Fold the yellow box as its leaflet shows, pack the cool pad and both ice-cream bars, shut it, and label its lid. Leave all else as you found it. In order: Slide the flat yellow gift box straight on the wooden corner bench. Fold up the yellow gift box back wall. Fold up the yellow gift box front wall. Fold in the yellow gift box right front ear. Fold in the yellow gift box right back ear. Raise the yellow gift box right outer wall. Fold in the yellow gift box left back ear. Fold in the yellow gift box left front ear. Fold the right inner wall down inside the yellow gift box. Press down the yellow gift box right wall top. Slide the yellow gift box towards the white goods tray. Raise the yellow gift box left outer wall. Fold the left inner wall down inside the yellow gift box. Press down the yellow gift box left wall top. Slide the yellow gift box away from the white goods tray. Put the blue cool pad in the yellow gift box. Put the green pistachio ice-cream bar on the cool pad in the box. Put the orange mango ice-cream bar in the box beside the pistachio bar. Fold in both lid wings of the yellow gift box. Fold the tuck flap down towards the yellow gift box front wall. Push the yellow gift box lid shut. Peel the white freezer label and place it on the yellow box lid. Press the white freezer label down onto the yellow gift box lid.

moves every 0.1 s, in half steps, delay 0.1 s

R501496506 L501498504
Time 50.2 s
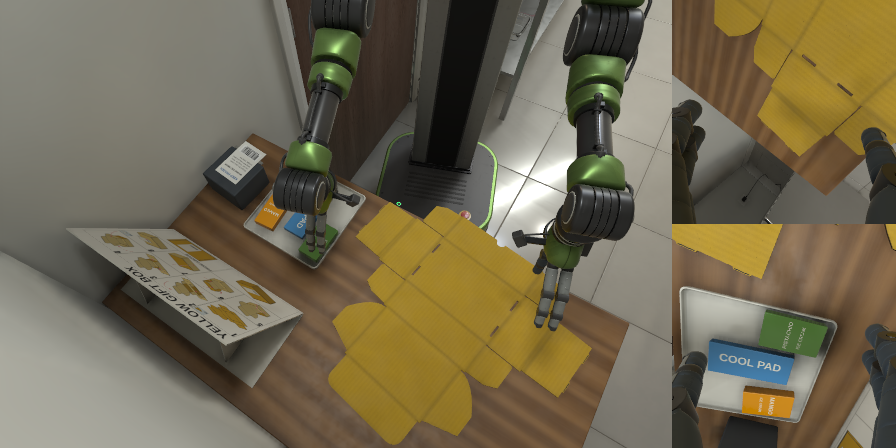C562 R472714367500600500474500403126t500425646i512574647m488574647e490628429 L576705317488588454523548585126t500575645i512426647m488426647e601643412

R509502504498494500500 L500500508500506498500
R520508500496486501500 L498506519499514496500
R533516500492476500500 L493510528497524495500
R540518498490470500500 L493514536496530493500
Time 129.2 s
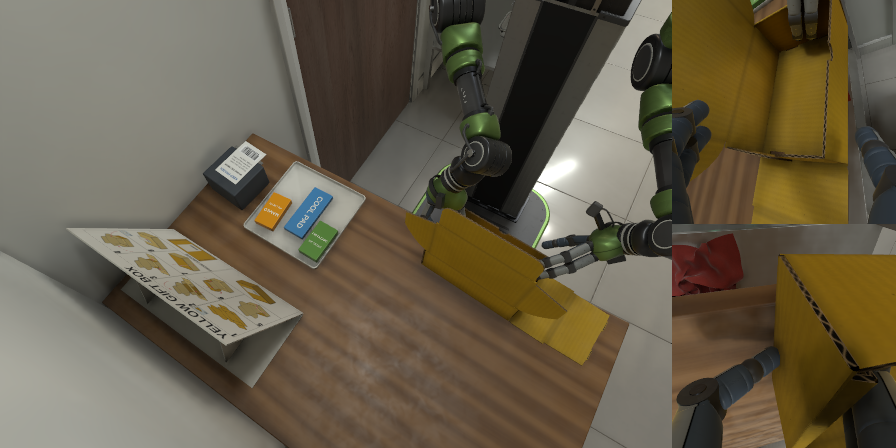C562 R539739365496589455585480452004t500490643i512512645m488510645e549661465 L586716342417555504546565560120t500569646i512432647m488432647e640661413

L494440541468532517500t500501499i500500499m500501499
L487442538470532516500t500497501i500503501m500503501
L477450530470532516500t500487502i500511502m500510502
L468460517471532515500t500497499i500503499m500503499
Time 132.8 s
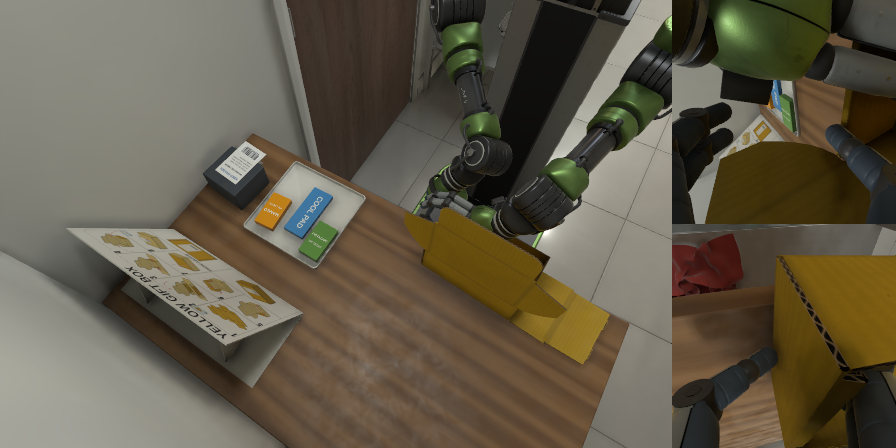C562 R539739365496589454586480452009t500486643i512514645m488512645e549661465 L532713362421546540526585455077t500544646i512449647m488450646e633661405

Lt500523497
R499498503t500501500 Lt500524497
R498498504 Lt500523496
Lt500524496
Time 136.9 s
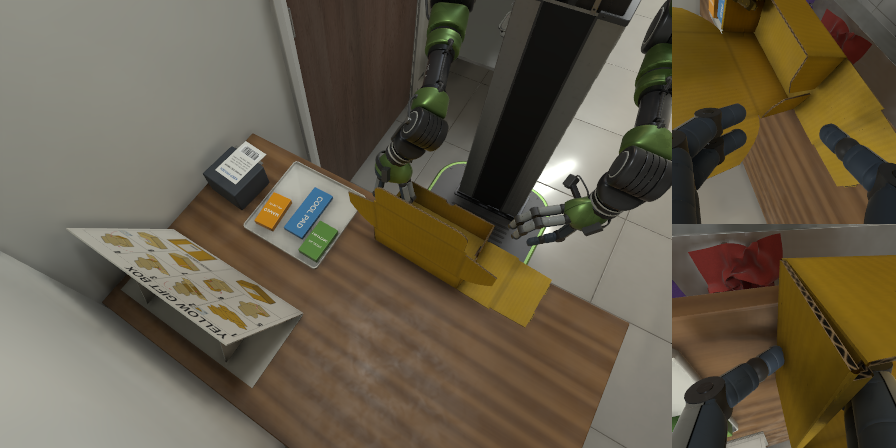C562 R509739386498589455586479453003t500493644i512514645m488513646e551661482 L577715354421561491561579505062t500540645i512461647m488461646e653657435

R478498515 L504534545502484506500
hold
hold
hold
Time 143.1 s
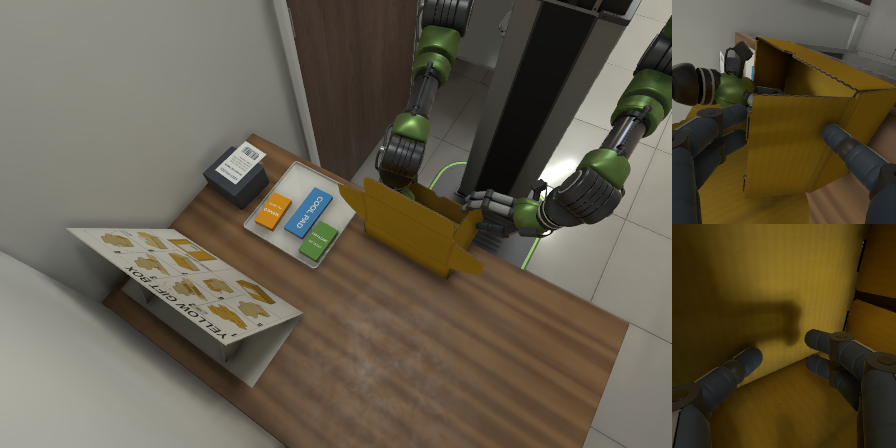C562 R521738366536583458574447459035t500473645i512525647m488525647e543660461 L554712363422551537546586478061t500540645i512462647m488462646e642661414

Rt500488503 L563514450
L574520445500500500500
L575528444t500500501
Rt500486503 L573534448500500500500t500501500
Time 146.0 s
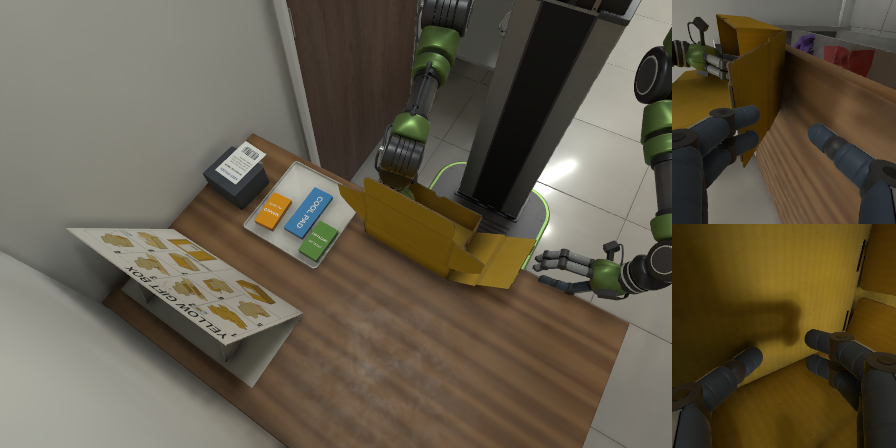C562 R521738366536583458574447458035t500473645i512525647m488525647e543660461 L586728335416544533535589471041t500529645i512472646m488472646e638661404

L434488531494502502500t500502500i500498500m500498500
L429476534494504502500t500502500
L428474532494508499500
L430474528495512496500
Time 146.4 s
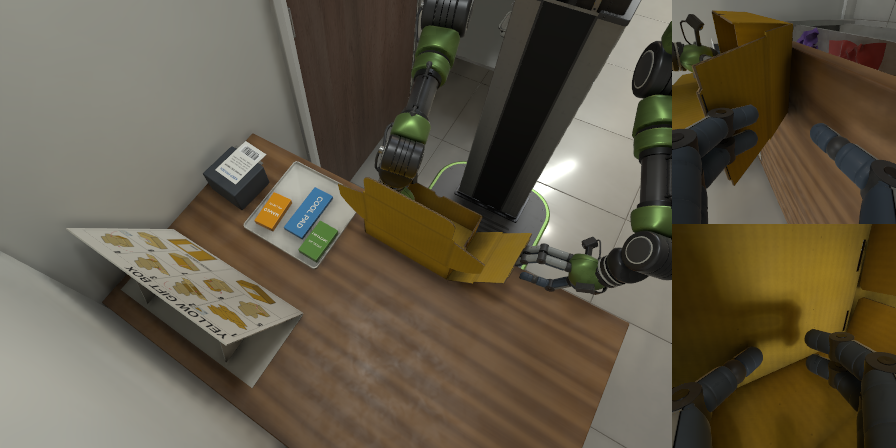C562 R521738367536583458574447459035t500473645i512525647m488525647e543660461 L575726340417544532534588467044t500531645i512470646m488470647e638661407

L432476524496516493500t500503500i500496500m500497500
L438478526494516492500
L440480526492514488500i500496500
L445484530491512487500
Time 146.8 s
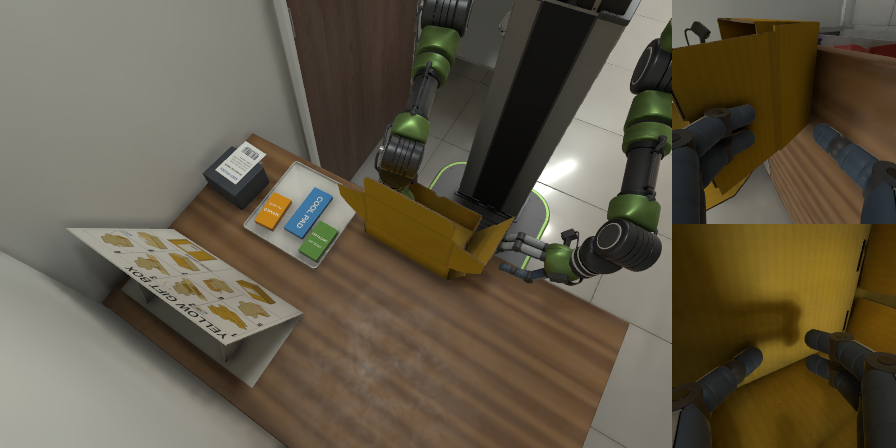C562 R521738366536583458574447459035t500474645i512525647m488525647e543660461 L564723344421549538534586461049t500534645i512468646m488468647e637661406

Rt500485503 L448488533489510483500i500497501
L449492535485506478500i500498501
L451498535482502474500
L453502537478496471500
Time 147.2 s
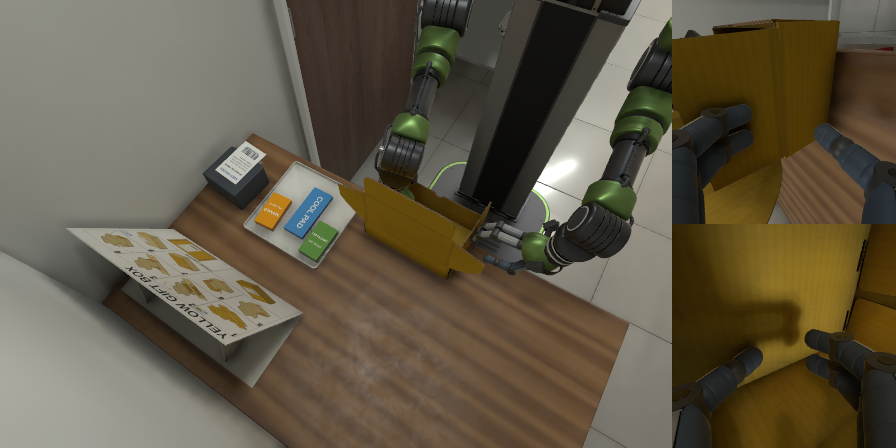C562 R521738367536583458574447458035t500474646i512525647m488525647e543660461 L556721350429559538541579454051t500534645i512465647m488467647e636661407

L454504536473492470500
L459506533468490471500i500499500
L468508527466490472500
Rt500485502 L477510520465490473500
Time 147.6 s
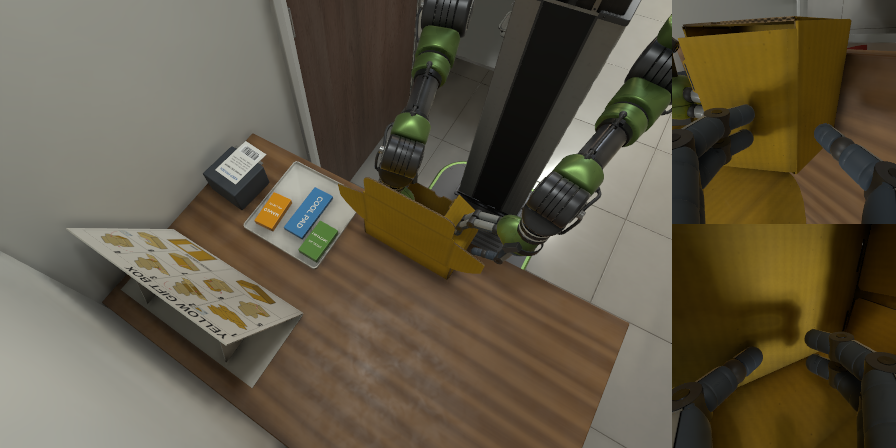C562 R521738367536583458574447458035t500473646i512525647m488525647e543660461 L549722355439575525555563445050t500534645i512468646m488467647e636661409

L484512516463488474500i500497501
L487516513460488476500
L490522514459488479500
L495532513460488484500
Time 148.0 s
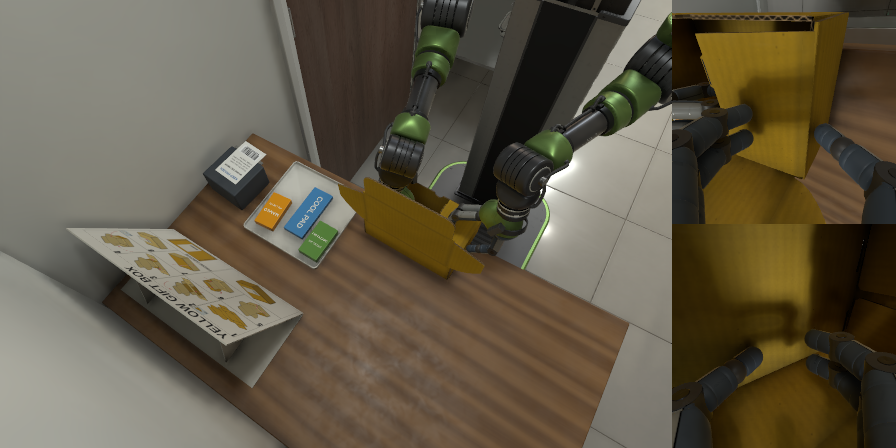C562 R521738367536583458574447459035t500474646i512525647m488525647e543660461 L547724357450587504567541438051t500534645i512465647m488467647e636661409

L496540512462488487500t500497500i500504500m500502500
Rt500484502 L501542509469490487500t500493499i500506499m500506499
L503540505475490485500t500491499i500508499m500507499
L507538503483490485500t500495499i500505499m500504499
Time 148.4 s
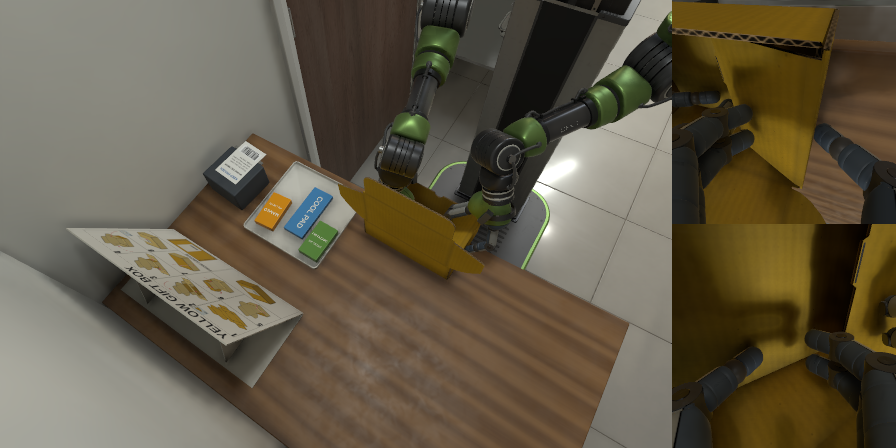C562 R521738367536583458574447459035t500473645i512525647m488525647e543660461 L546730358458589483573522436045t500531645i512468646m488470646e635661410

L508536502486492483500t500495500i500504500m500503500
L507532503489492483500t500496500i500504500m500502500
L507528503490492485500i500504500m500503500
L506526501491492487500t500496499i500506499m500503500
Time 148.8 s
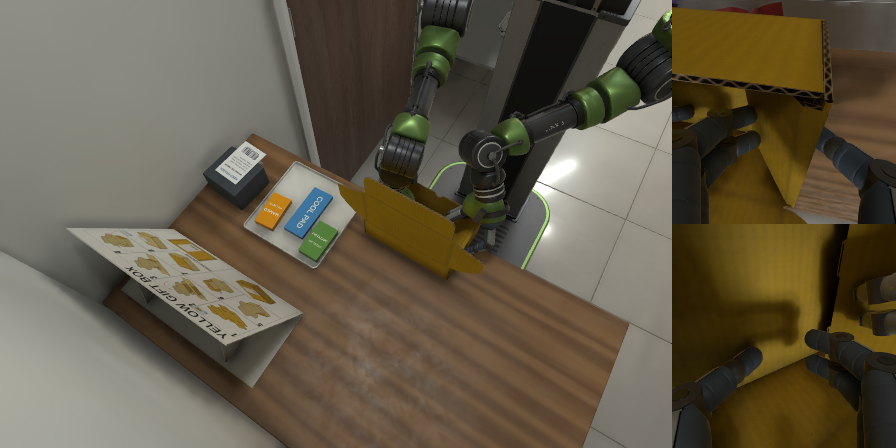C562 R521738367536583458574447459035t500473645i512525647m488525647e543660461 L548736358467591474578510438037t500527645i512471646m488474646e631661409

L504520499493494490500t500495499i500506499m500504500
L504514499t500494499i500507500m500504500
Lt500494499i500506499m500505499
L503504498t500493498i500506499m500505499
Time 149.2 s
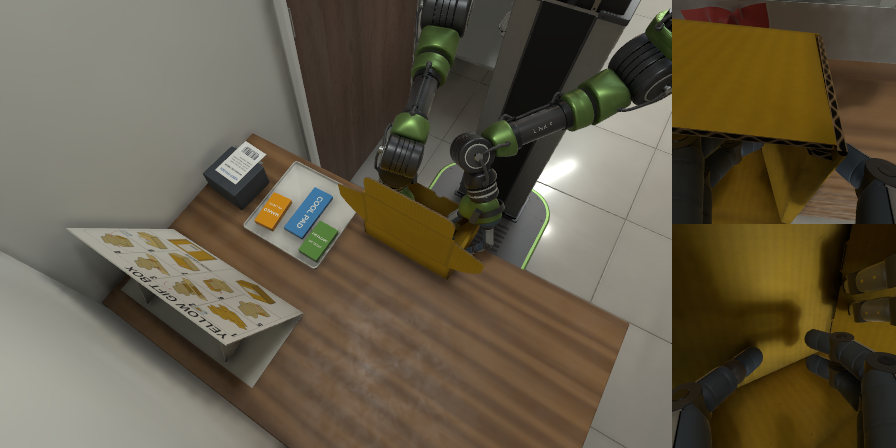C562 R521738367536583458574447459035t500473645i512525647m488525647e543660461 L549739358473591469580504441028t500523644i512476646m488478646e628660408

L503502498t500492498i500507499m500506499
L503500498501502502500t500492498i500507499m500506499
L503500498t500492498i500508498m500506498
Rt500484503 L503500498501502502500t500491498i500509498m500508498
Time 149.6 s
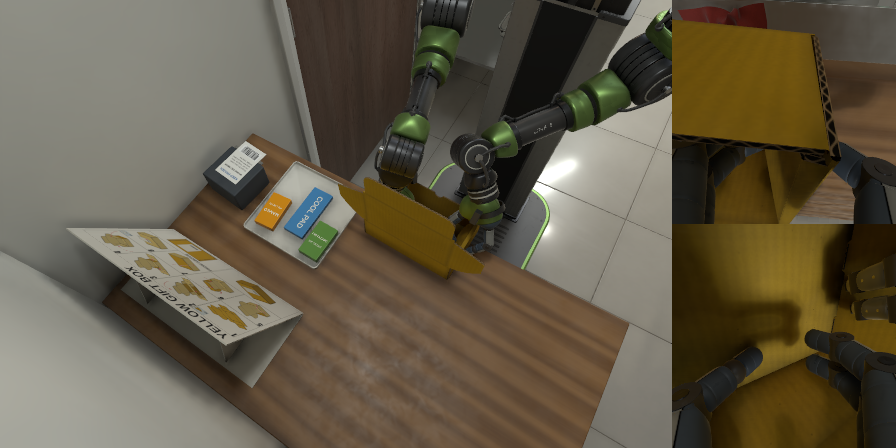C562 R521738367536583458574447459035t500473645i512525647m488525647e543660461 L549739358473591469580504440024t500520644i512478646m488481646e629661408

L503500498502502503500t500490497i500510497m500509497
L505500497507504507500t500490497i500511497m500510497
L507500496513508513500t500489496i500511497m500510497
L507500496517510518500t500489496i500512497m500511497
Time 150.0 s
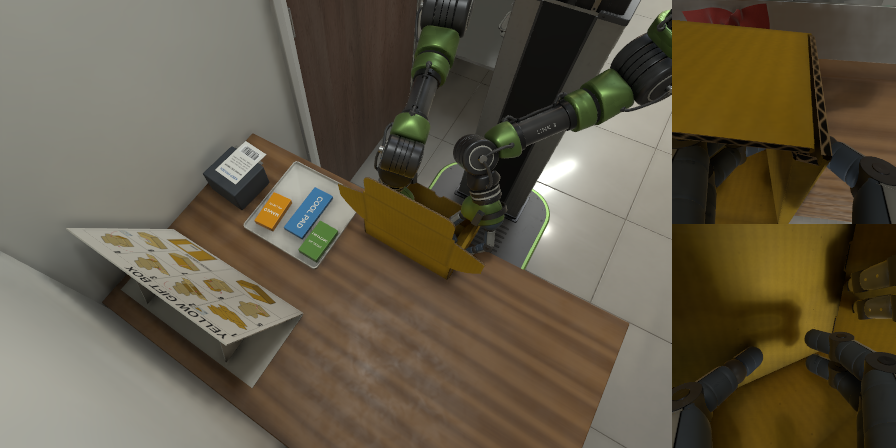C562 R521738367536583458574447459034t500474646i512525647m488525647e543660461 L549739357470591472579508439021t500518644i512478646m488481645e631661409

L508500494518512519500t500488496i500514496m500512496
L508500494517512522500i500515495m500514495
L508500494515512522500t500488496i500516494m500515494
L507500496512510521500t500488496i500517494m500517494
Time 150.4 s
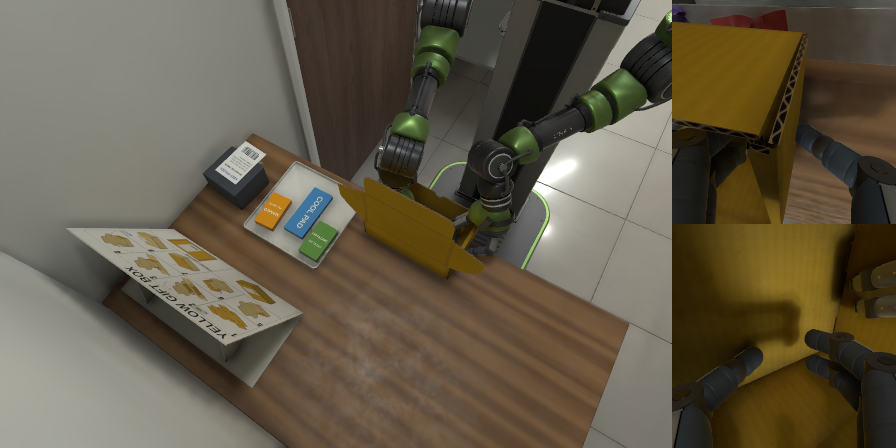C562 R521738367536583458574447459034t500474646i512525647m488525647e543660461 L550739357458589483573522436017t500515643i512480646m488482646e637661410

L506500498508508519500t500488496i500516495m500516494
L504498499505506514500t500488496i500515495m500516494
Lt500487495i500513495m500516493
Lt500486495i500512496m500515494
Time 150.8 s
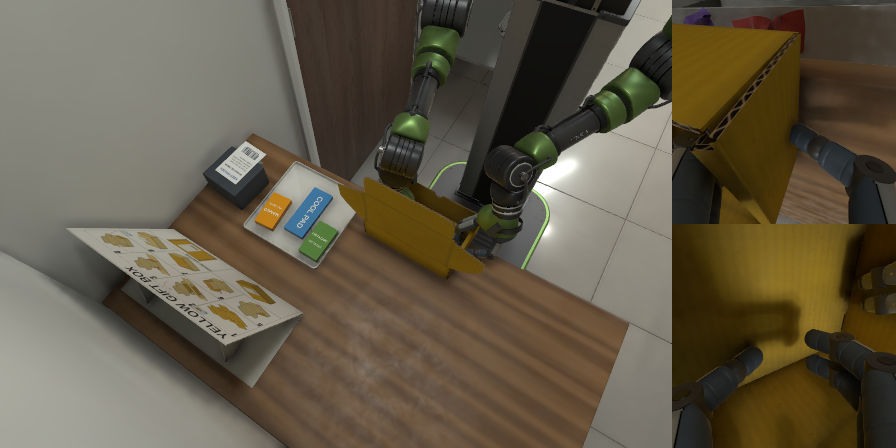C562 R521738367536583458574447458034t500474646i512525647m488525647e543660461 L551739356450586489568532434006t500511642i512489644m488489644e641661412

L498498501t500485494m500514494
Rt500483502 Lt500484493i500511495m500515493
Lt500483493i500513495m500517492
R505508504t500481502i500502500m500502500 L498498501500500500500t500482492i500514494m500518491
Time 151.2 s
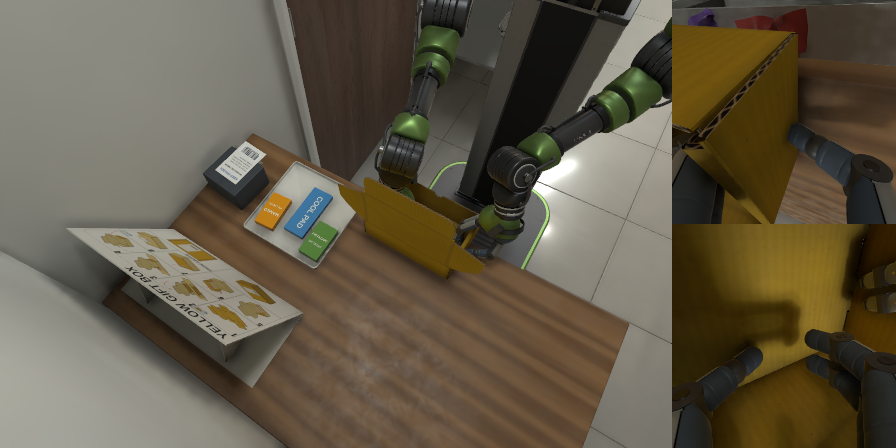C562 R521738367536583458574447458035t500473646i512525647m488525647e543660461 L551739356449585490567532433004t500511642i512489645m488489645e641661412

R503500505 L497498502499498498500
R503488505t500478501i500504500m500504500 L497498502497498495500t500481491i500515493m500519490
R502476506 L497498502494496492500i500516493m500520490
R503464505498500497500t500480499i500505500m500505500 L497498502493494490500t500486494i500512495m500517492
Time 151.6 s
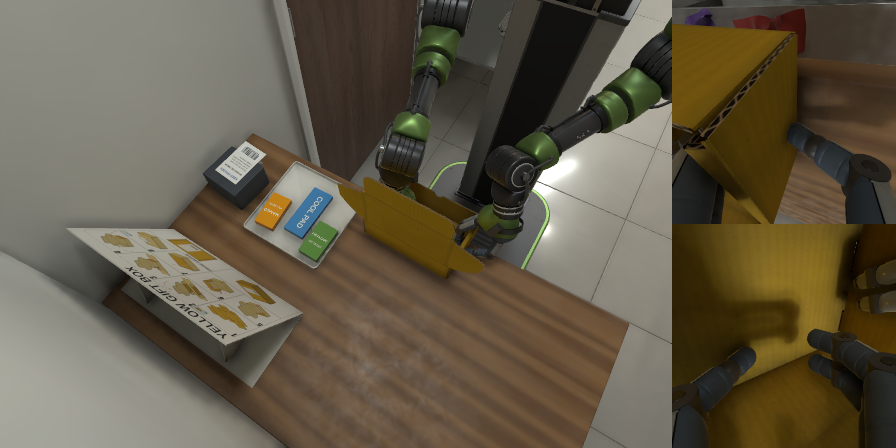C562 R522736366536583458574447459050t500461647i512529647m488529647e544660462 L551739356451586488569530434004t500510642i512489645m488489645e640661412

R507454500494500492500 L499498503492494488500
R512442497488498486500t500500499i500505500m500505500 L499498503492494491500
R520436494483496482500t500511500i500504500m500504500 L501498502492496491500
R524430493479496480500t500505500i500501499m500501499
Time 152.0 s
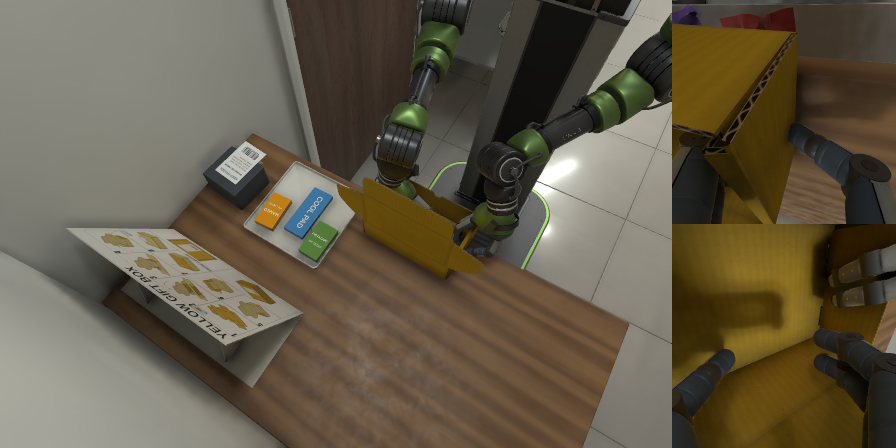C562 R523728366542578454571440462063t500454646i512534647m488534647e545661464 L550739356457588482572522435004t500511643i512489645m488490645e638661411

R524428493475496478500i500504500m500504500 L501498502498498497500t500484493i500513495m500517492
R524428493475496478500t500501500i500506500m500507500
R524430493474494479500i500506500m500506500
R533440488478494481500t500500499i500507500m500506500
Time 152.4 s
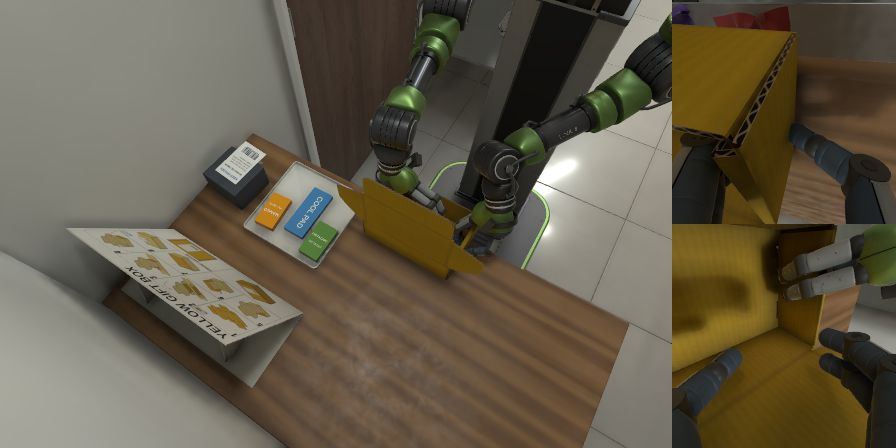C562 R528716364552566445563428472065t500457646i512539647m488539647e546661469 L551739356458589481573521435004t500511643i512489645m488490645e637661410

R544456475480494485500t500499500m500504500 L501500502
R557472463484494487500t500496500i500506500m500506500
R566484455487494487500
R569490453489496488500t500495500i500505500m500506500
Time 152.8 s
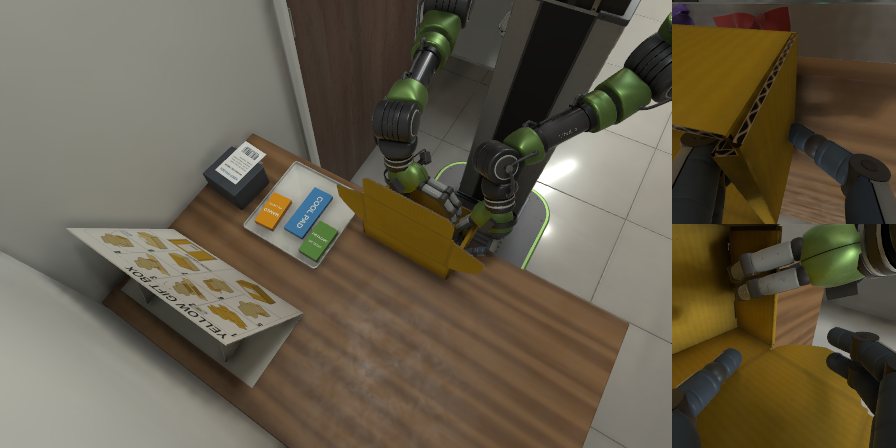C562 R536709359559556441558420482073t500454646i512545647m488545647e546661469 L551739356458589481573521435004t500511643i512489645m488490645e637661410

R568492451489496488500m500504500
R566494455489496488500t500495500i500504500m500504500 Li500512495m500518491
R558498461490496490500i500503500m500503500
R543506471493498490500
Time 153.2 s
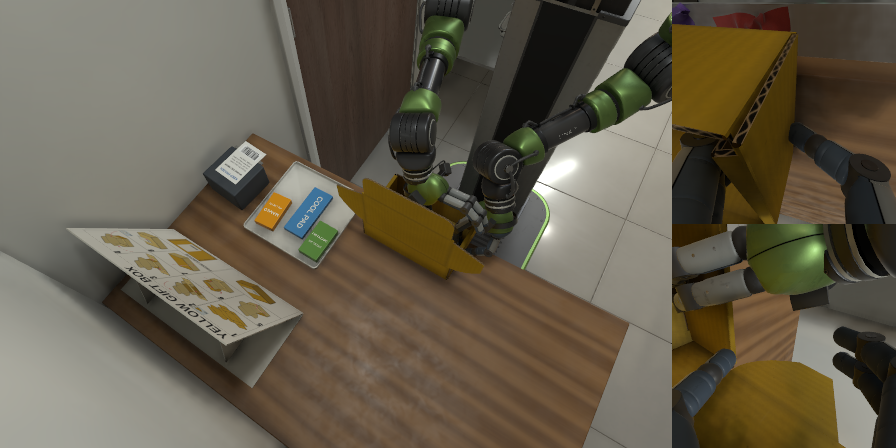C562 R547708351563548440553416488083t500449646i512549647m488549647e546661465 L551739356458589481573521435004t500511643i512489645m488490645e637661410

R525516483
R513524494
R503526501
R499524503 Lt500492497i500506498m500509496
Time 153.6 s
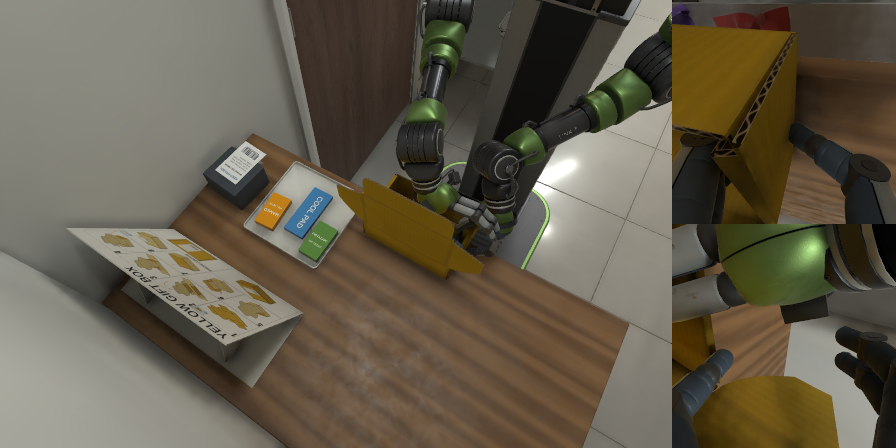C562 R550711349565545439550414490084t500449646i512550647m488550647e545661464 L551739356458589481573521435004t500511643i512489645m488490645e637661410

R498520504 Lt500499500i500501500m500501500
R499518506 Lt500501500i500499500m500498500
R501514504t500494500 Lt500502500i500497500m500497500
Rt500491499 Lt500502500
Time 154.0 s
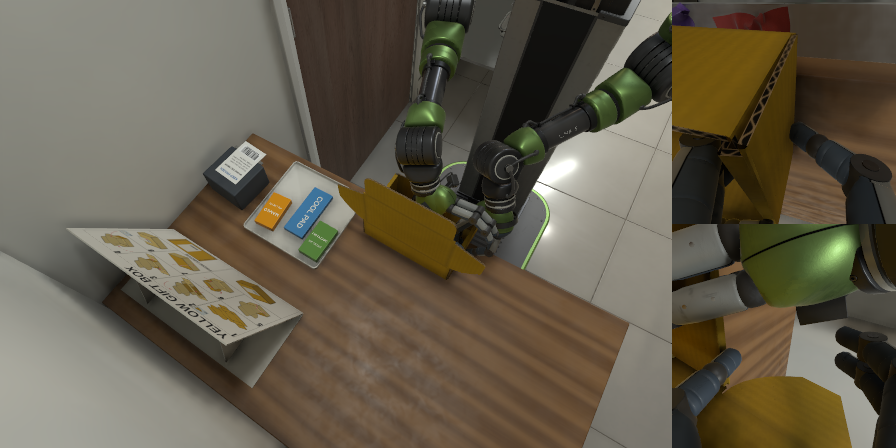C562 R549713349565545439551414490077t500456646i512550647m488550647e545661464 L551739356458589481573521435008t500513644i512487646m488488645e637661410

Rt500488499
Rt500486499
Rt500484499
Rt500483499
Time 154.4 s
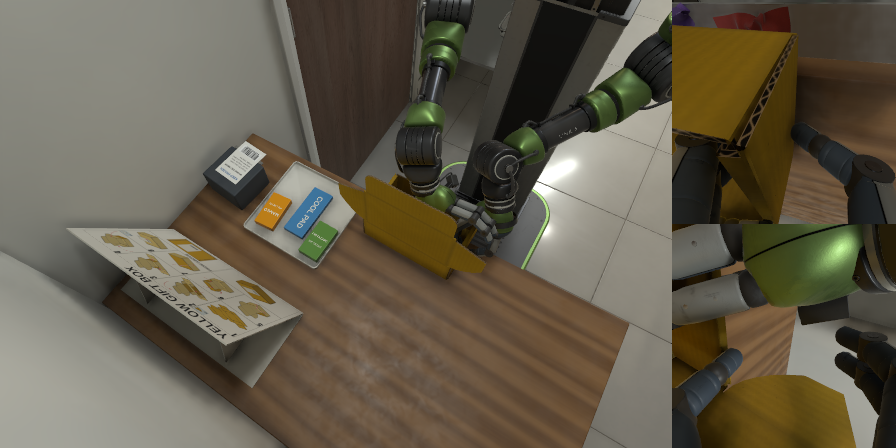C562 R549713349564546439551415490077t500456645i512550647m488550647e545661463 L551739357458589481573521435011t500514644i512486646m488487645e637661410

Rt500482499
Rt500481498
Rt500480498
Rt500480497
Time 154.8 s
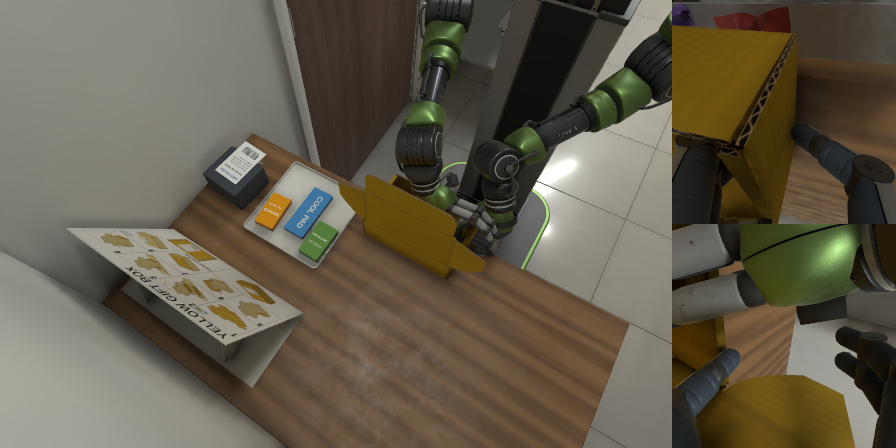C562 R549713349564546439551415490079t500454646i512550647m488550647e545661463 L551739357458589481573521435011t500514644i512486646m488487645e637661410

Rt500479497 Lt500502500i500498500m500498500
Rt500478497 Lt500503501i500497501m500497501
Rt500477497 Lt500504501m500497501
L502500499i500498501m500497501
Rt500476496
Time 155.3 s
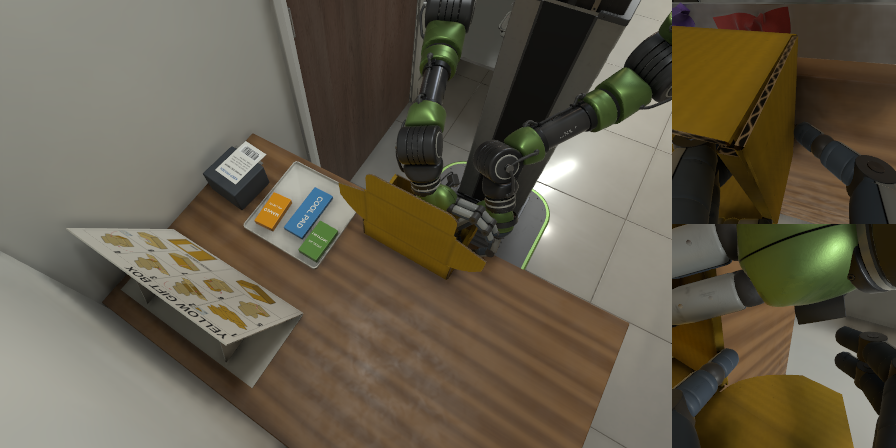C562 R549713349564546439551414490080t500452646i512550647m488550647e545661463 L551739357458589481573521435017t500518645i512483646m488484646e637661410

Rt500476496 Li500499500
Rt500475496 L500500500t500497500i500504500m500503500
Rt500475495 Li500505500m500504500
Rt500474495 Lt500496500i500505500m500504500
Rt500474495 Lt500496500i500505500m500504500
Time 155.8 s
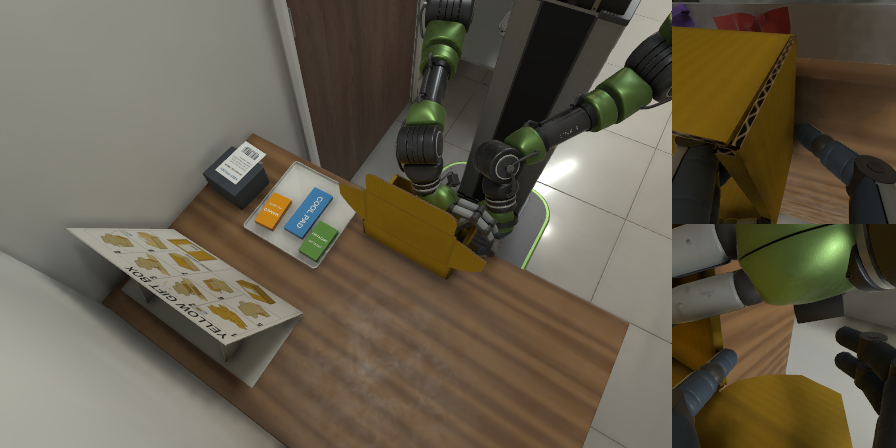C562 R549712349564545439551414490081t500451646i512550647m488550647e545661463 L551739357458589481573521435013t500516645i512486647m488485646e637661410

Rt500473495 Lt500496501i500501500m500504501
Rt500473494 Lt500496500m500504500
Rt500472494 Lt500501500m500505500
Lt500489495i500511496m500509496
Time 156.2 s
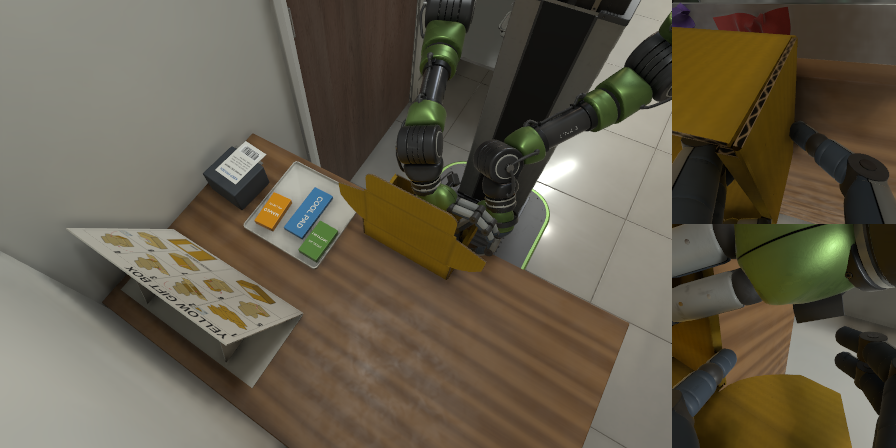C562 R550712349565545439551414490082t500451646i512550647m488550647e545661463 L551739357458589481573521435008t500513646i512487647m488488647e637661410

Rt500472494 Lt500478488i500520491m500518491
Lt500470481i500526487m500525486
R499516503t500471494
R498508504
R496496505t500471493 Lt500472483i500525487
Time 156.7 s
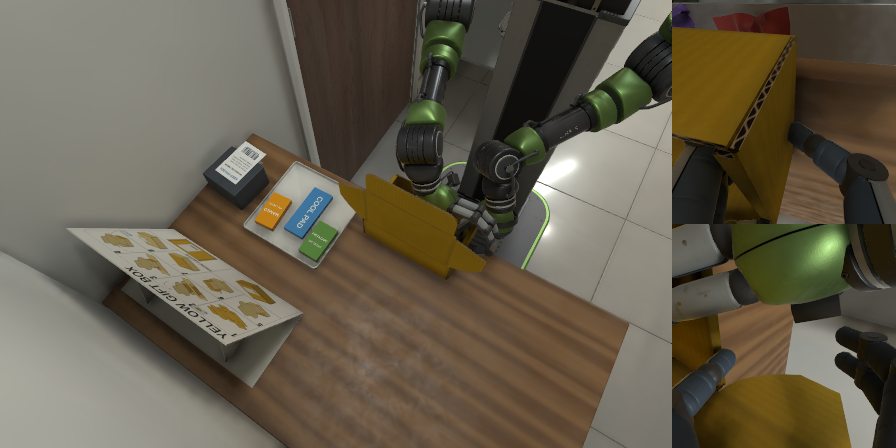C562 R550712349565545439551414490083t500450646i512550647m488550647e545661463 L551739357458589481573521435003t500510644i512490646m488490646e637661410

R495484506t500471493
R491472511 L502498499
R481468522504504502500t500478494
R471464532505506504500t500501500i500499500m500498500 L502498499
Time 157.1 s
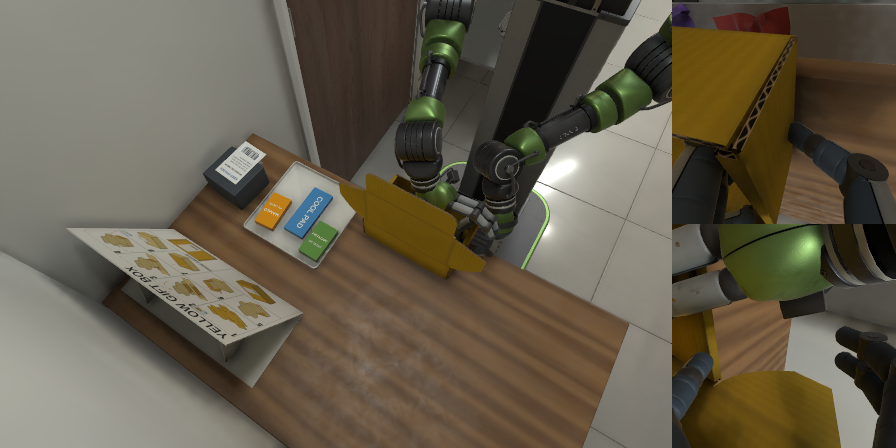C562 R548709350565546439550414489109t500424640i512550647m488550647e546661465 L551739356458589481573521435003t500510644i512490646m488490646e637661410

R453468549509512506500t500521505 L504498492
R439476563513518505500t500523505 L511498480
R427484571516524506500t500510503i500497500m500497500 L517498464500498500500
R422488570517524508500t500516502i500488500m500489500 L522498451500496500500
